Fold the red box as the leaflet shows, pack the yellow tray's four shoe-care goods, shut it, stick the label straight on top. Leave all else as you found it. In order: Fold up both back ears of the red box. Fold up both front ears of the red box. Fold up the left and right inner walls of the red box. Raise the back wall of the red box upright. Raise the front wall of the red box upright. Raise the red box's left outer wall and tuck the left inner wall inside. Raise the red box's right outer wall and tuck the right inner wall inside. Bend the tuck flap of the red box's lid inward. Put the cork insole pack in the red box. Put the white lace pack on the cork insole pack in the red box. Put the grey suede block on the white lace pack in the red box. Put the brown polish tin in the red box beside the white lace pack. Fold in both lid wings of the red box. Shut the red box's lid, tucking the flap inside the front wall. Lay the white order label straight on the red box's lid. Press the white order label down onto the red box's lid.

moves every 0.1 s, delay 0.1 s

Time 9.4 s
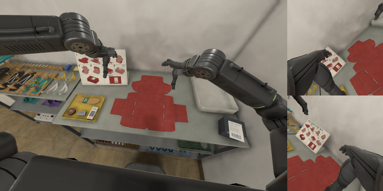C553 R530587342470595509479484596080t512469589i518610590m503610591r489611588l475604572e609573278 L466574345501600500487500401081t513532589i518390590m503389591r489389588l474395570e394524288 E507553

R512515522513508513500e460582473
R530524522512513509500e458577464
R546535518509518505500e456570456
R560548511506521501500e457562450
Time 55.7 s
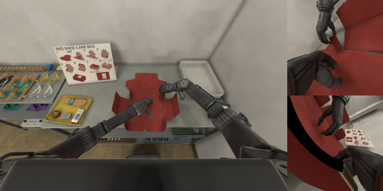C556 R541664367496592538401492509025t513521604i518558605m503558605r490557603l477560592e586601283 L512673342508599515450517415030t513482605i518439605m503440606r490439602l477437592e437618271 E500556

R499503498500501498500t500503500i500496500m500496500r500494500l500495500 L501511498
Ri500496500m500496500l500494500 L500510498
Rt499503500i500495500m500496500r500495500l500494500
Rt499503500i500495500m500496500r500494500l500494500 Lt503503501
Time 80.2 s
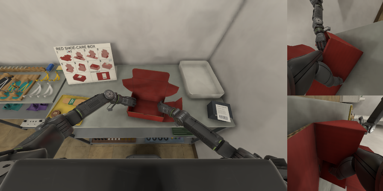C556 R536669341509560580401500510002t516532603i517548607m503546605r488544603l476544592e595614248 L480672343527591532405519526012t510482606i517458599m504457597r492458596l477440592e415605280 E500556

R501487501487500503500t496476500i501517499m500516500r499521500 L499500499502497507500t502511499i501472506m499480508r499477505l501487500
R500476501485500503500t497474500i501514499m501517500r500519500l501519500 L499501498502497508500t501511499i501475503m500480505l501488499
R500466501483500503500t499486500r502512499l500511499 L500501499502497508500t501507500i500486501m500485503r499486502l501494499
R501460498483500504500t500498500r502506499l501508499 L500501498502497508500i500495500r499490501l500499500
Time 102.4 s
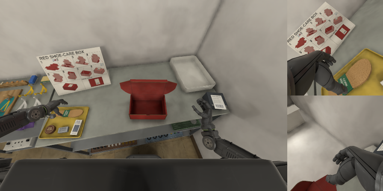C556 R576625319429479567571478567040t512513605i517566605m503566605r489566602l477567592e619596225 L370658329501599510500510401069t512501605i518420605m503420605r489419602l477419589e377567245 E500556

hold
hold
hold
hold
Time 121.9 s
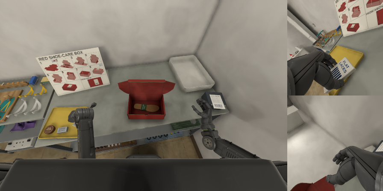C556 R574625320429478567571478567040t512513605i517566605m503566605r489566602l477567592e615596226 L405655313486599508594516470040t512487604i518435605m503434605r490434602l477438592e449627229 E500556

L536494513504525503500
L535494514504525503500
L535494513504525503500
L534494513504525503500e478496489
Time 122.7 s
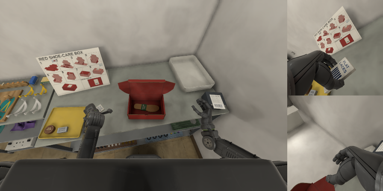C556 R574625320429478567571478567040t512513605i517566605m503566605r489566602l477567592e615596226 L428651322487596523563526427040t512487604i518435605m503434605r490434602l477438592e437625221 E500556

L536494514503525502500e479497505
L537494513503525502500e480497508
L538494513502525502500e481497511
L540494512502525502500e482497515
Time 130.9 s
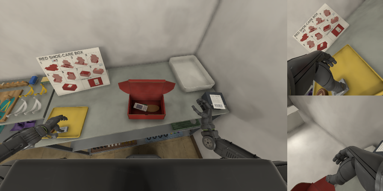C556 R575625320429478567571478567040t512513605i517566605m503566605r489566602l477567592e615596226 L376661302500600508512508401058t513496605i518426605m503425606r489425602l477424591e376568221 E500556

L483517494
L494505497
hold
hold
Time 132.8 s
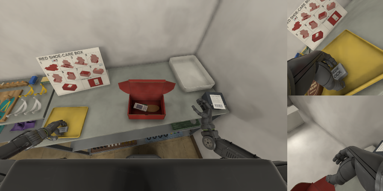C556 R575625320429478567571478567040t512513605i517566605m503566605r489566602l477567592e615596225 L370674301500600502513502401049t513490605i518429605m503427605r490427602l477425592e376574229 E500556

Ll500501500
hold
Ll499499500
Lt500495500i500506500m500506500r500505500l500504500
Lt500489500i500511500m500511500r500511500l500510500
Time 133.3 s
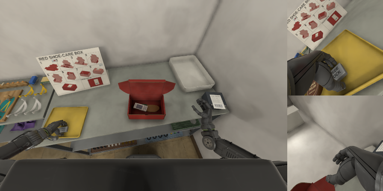C556 R575625320429478567571478567040t512513605i517566605m503566605r489566602l477567592e615596226 L370674301500600502513502401052t513493605i518428605m503428605r490427602l477426592e376574229 E500556

Lt500489500i500512500m500512500r500512500l500511500
Lt500489500i500511500m500511500r500512500l500510499
Lt500497500i500505500m500506500r500506500l500504500
Lt500498499i500501499m500500499r500505500l500506500
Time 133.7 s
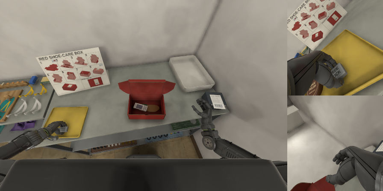C556 R575625320429478567571478567040t512513605i517566605m503566605r489566602l477567592e615596226 L370674301500600502513502401033t513484605i518438605m503439606r489438602l477436592e376574229 E500556

Lt500491498i499503499m500500499r500502499
Lt501485497i499506499m500502499
Lt501484497i500507499r500502499
Lt500484497i500509498m501505499r500502500l500502500
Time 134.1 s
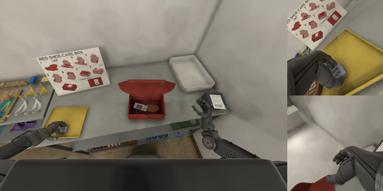C556 R575625320429478567571478567040t512513605i517566605m503566605r489566602l477567592e615596226 L370674301500600502513502401031t513483604i517439605m503440605r489441602l477443592e376574229 E500556

Li500510498m501506499
hold
hold
Lt500484496r500503499
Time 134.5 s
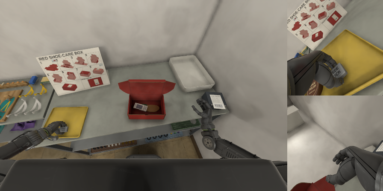C556 R575625320429478567571478567040t512513605i517566605m503566605r489566602l477567592e615596226 L370674301500600502513502401030t513483605i518440605m504441606r489441603l476445592e376574229 E500556

L500497499
L500494499
L499486499
L499476500
L508467502502500501500
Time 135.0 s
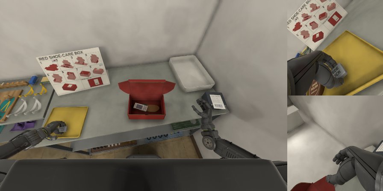C556 R575625320429478567571478567040t512513605i517566605m503566605r489566602l477567592e615596226 L369672301500600502513502401030t513483605i518440605m504441606r489442602l476445592e376573229 E500556

L524459508507500501500
L540459513510501501500
L551465518511502501500e508511475
L559475521510502501500e509520486
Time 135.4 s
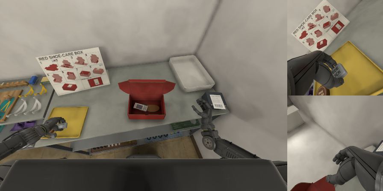C556 R575625320429478567571478567040t512513605i517566605m503566605r489566602l477567592e615596225 L375661303499600507512507401030t513483605i518440605m504441606r489442602l476445592e375568223 E500556

L563483525509503501500e509527497
L565488526508503500500e511533503
L566489526507503500500
L566490525507503500500
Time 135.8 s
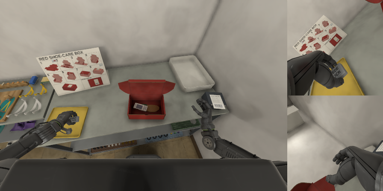C556 R575625320429478567571478567040t512513605i517566605m503566605r489566602l477567592e615596226 L395655310498599517510517402030t513483605i518440605m504441606r489442602l476445592e378575220 E500556

L566490525507504500500
L566490525507504500500t499484496r501502500
L567490525506504500500
L567490524506505500500
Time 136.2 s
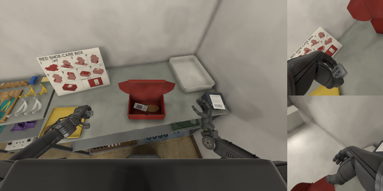C556 R575626320429478567571478567040t512513605i517566605m503566605r489566602l477567592e615596226 L418652320498597525506525403030t513483604i518440605m504441606r489441603l476445592e384590223 E500556

L567490523505506500500e531543524
L567490521504508499500e530537527
L567490519503510499500e529532530
L567490517501512500500e528527533
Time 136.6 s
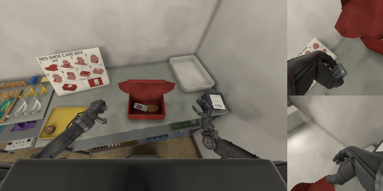C556 R575625320429478567571478567040t512513605i517566605m503566605r489566602l477567592e615596226 L437649327499595530501530405030t512483604i518440605m504441606r490441603l476445592e394605230 E500556

L568491515500514500500e527523536
L568492513499516500500
L568493512498517500500
L568495511498516500500
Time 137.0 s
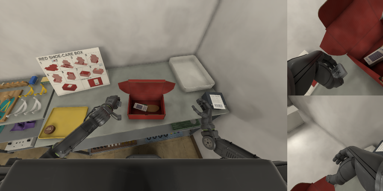C556 R574625320429478567571478567040t512513605i517566605m503566605r489566602l477567592e615596225 L463646333504595530485530406030t512483604i518440605m504441606r490441603l476445592e404613242 E500556

L568498510498514500500
L568504507498510500500
L568511504499506499500
L556512501500503499500
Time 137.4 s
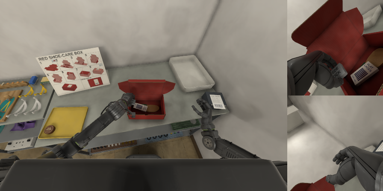C556 R574625320429478567571478567040t512513605i517566605m503566605r489566602l477567592e615596225 L482645336507596527472528408030t512483604i518440605m504441606r490441603l476445592e416618253 E500556

L535509499
L515504498
hold
Lt501484497i500508498m499505498r500503499
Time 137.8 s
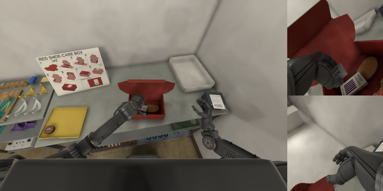C556 R574625320429478567571478567040t512513605i517566605m503566605r489566602l477567592e614596225 L497649336508596527470528409030t512483604i518440605m504441606r490441603l476445592e428622256 E500556

hold
hold
hold
L498499499
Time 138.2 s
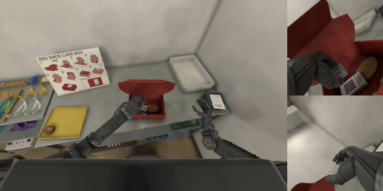C556 R574625320429478567571478567040t512513605i517566605m503566605r489566602l477567592e615596225 L497649336509596527470528409030t513483605i518440605m502441605r490442602l476445592e428622255 E500556

hold
hold
hold
hold
L499513505493500502500e502496514
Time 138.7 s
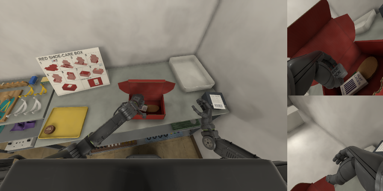C556 R574625320429478567571478567040t512513605i517566605m503566605r489566602l477567592e615596225 L497649336509596527470528409030t513483605i518440605m502441605r490442602l476445592e428622255 E500556

L499527511486500505500
L500542513480500507500
L500548511480500507500
L500542505485500505500
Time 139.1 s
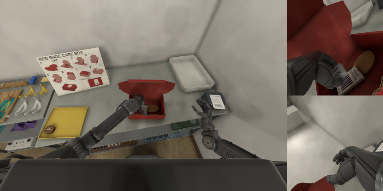C556 R574626320429478567571478567040t512513605i517566605m503566605r489566602l477567592e615596225 L497658339503599512469512406030t513483605i518440605m502441605r490442602l476445592e430621261 E500556

L499530501
L499516499
hold
hold
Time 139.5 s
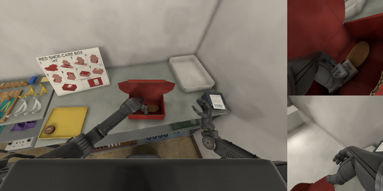C556 R574625319429478567571478567040t512513605i517566605m503566605r489566602l477567592e615596225 L497668339500600502468502405030t513483605i518440605m502441605r490442602l476445592e434621265 E500556

hold
hold
Lt499488498i500506499m501503499r500502500
Lt500496500i500502500m500501500r500501500
Lt500501500i500499500m500499500r500499500l500499500
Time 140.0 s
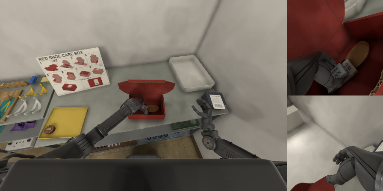C556 R574625320429478567571478567040t512513605i517566605m503566605r489566602l477567592e615596225 L497669339500600502468502405031t513484605i518440605m503441605r489442603l476445592e434621265 E500556

Lt500501500i500499500l500498500
Lt500501500i500498500m500498500r500498500l500497500
Lt500502500i500497500m500497500r500497500l500497500
Lt500505500i500494500m500493500r500492500l500493500
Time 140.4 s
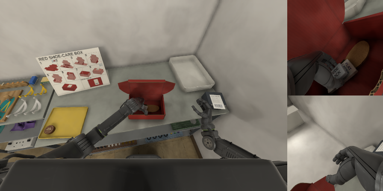C556 R574625320429478567571478567040t512513605i517566605m503566605r489566602l477567592e615596225 L497669339500600502468502405035t513486605i518438605m503439605r489440603l476442592e434621265 E500556

Lt500509500i500490500m500489500r500488500l499484500
Lt500513500i500486500m500485500r500486500l499481498
Lt500514500i500485500m501485500r500484500l500483497
Ll501490497
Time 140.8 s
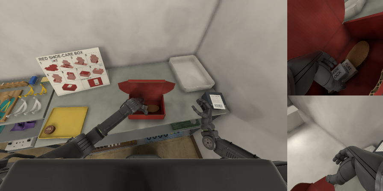C556 R574625320429478567571478567040t512513605i517566605m503566605r489566602l477567592e615596225 L497668339500600502468502405058t513496605i518426606m503426606r489427603l475425591e434621265 E500556

Lt500505499
L499499499r500498499l501498499
L499496499
L499490499
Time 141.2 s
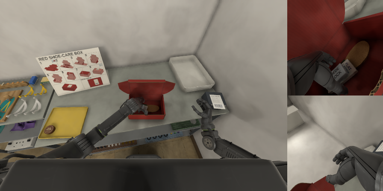C556 R574625320429478567571478567040t512513605i517566605m503566605r489566602l477567592e615596225 L497668339500600502468502405072t513503604i518418606m504418606r489418602l476418589e434621265 E500556

L498479497504495498500
L496469495509490497500
L493461491516489496500
L489457488520491495500
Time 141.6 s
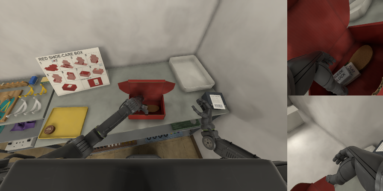C556 R574626319429478567571478567040t512513605i517566605m503566605r489566602l477567592e615596225 L496662339502600507474508404073t513504604i518418606m504418606r489418602l477417589e433621263 E500556

L479457485522493495500
L467461483521494495500e467499464
L451473484515494497500e458493466
L440485487509494499500e452487470
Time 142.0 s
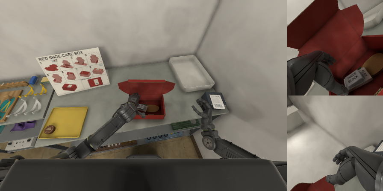C556 R574625320429478567571478567040t512513605i517566605m503566605r489566602l477567592e614596225 L489648335506595530483531406073t513504604i518418606m504418606r489418602l477417589e427623252 E500556

L433496489503493500500e451482473
L431501490500493500500
L430503490499493500500
L430504490498493500500
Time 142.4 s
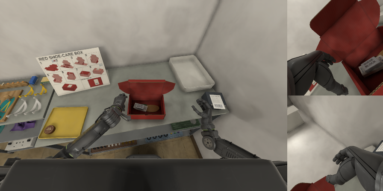C556 R574626320429478567571478567040t512513605i517566605m503566605r489566602l477567592e615596225 L468646332504594535491535407073t513504604i518418606m504418606r489418602l477417589e412618243 E500556

L430504490498493500500
L431505490498494501500e458465480
L431505488498495501500
L431505487497495501500
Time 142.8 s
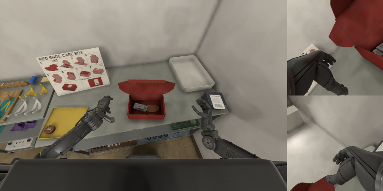C556 R574625320429478567571478567040t512513605i517566605m503566605r489566602l477567592e615596226 L448648330502594533497533406073t513504604i518418606m504418606r489418602l477417589e398608236 E500556

L432506484496496500500
L432506482495497500500
L433507480495498500500
L433507479495498501500
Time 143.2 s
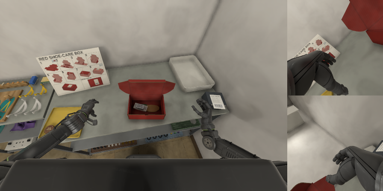C556 R575625320429478567571478567040t512513605i517566605m503566605r489566602l477567592e615596226 L423650324501596529501529404073t513504604i518418606m504418606r489418602l477417589e385594230 E500556

L434507479495498501500e478452491
L434507479495498501500
L434507479494498500500
L434507479494499500500
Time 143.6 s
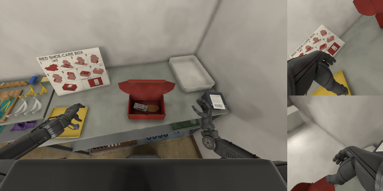C556 R575625320429478567571478567040t512513605i517566605m503566605r489566602l477567592e615596226 L402652318500597524503524403073t513504604i518418606m504418606r489418602l477417589e378578226 E500556

L434507479494499500500
L434507479495499501500
L433507479495498501500
L433507479495498501500
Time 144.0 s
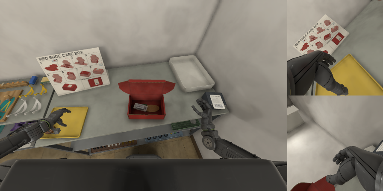C556 R575625320429478567571478567040t512513605i517566605m503566605r489566602l477567592e615596226 L380655311500598517504517402073t513504604i518418606m504418606r489418602l477417589e375568225 E500556

L434510479494498500500
L437514480493498500500
L448522483492499500500
L458527487492499500500
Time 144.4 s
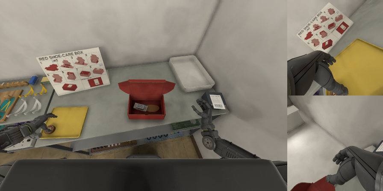C556 R575625320429478567571478567040t512513605i517566605m503566605r489566602l477567592e615596226 L361658305500599512505512401073t513504604i518418606m504418606r489418602l477417589e373563228 E500556

L468529491492500501500e503520522
L479521494493500501500e503518515
Le502511508
hold
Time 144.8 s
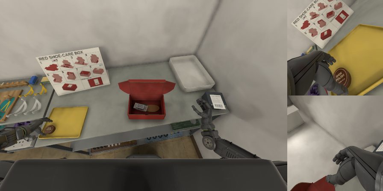C556 R575625320429478567571478567040t512513605i517566605m503566605r489566602l477567592e615596225 L349666301500600504506504400073t513504604i518418606m504418606r489418602l477417589e374568235 E500556

hold
hold
hold
L500499500
L500500500
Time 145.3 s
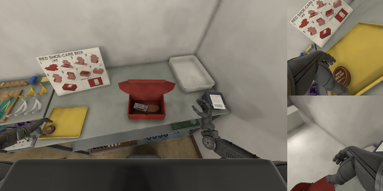C556 R575625320429478567571478567040t512513605i517566605m503566605r489566602l477567592e615596226 L348668301500600501506501400073t513504604i518418606m504418606r489418602l477417589e374569236 E500556

L500507500
L500514501
L501518501
L501518501
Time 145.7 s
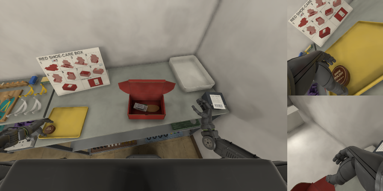C556 R575625320429478567571478567040t512513605i517566605m503566605r489566602l477567592e615596226 L348670301500600501506501400073t513504604i518418606m504418606r489418602l477417589e375572236 E500556

L501512500
L501506500
hold
hold
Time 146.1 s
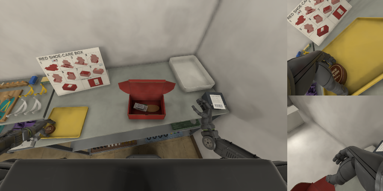C556 R575625320429478567571478567040t512513605i517566605m503566605r489566602l477567592e615596225 L348674302500600501506501400073t513504604i518418606m504418606r489418602l477417589e377577237 E500556

hold
hold
hold
L502499499
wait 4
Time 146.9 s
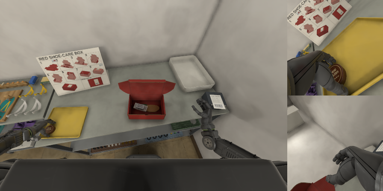C556 R575625320429478567571478567040t512513605i517566605m503566605r489566602l477567592e615596226 L348674302500600501506501400073t513504604i518418606m504418606r489418602l477417589e376577237 E500556

Lt500493500i500505500m500505500r500506500l500505502
Lt500488500i500510500m500511500r500512500l500510503
Lt500487500i500511500m500511500r500513500l500511503
Lt500495500i500509500m500506500r500506500l500505501
Lt500502500i500504500m500500499r500504500l500501499
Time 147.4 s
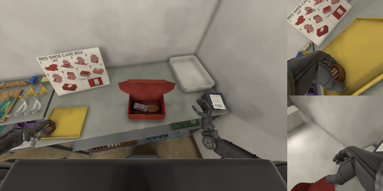C556 R575625320429478567571478567040t512513605i517566605m503566605r489566602l477567592e615596226 L348674302500600501506501400053t513494604i518428606m504427606r489429602l477430593e376577237 E500556

Lt500497500i500500499m500501499r500503500l499500498
Lt500490500i500501500m500502500
Lt500484499i499505500m500504500
Lt500483499i499507500m500505500r500502500
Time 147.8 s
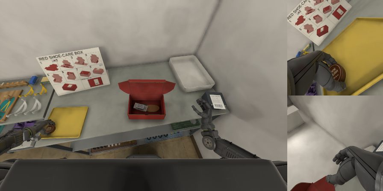C556 R575625320429478567571478567040t512513605i517566605m503566605r489566602l477567592e615596226 L348674302500600501506501400052t513493604i518430605m503427605r489431602l477432592e376577237 E500556

Li499508499m500507499l500501500
Li500508499m500508499r501503500
hold
L500496500
